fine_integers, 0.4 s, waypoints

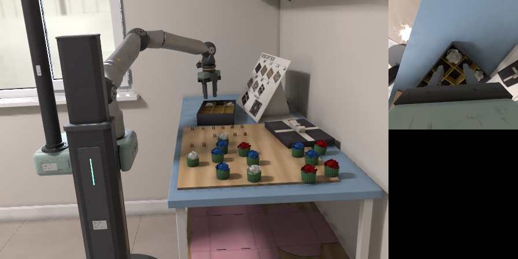R 545 -415 90, 0 0 -100, 60 -80 0, 48. Camera -1297 -344 475, 96 1 -29, -1 -100 -6
54527,-41466,8968,29734,10001,26,4827

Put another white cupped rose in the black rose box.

41053,-42091,10624,28868,12300,-2,5024
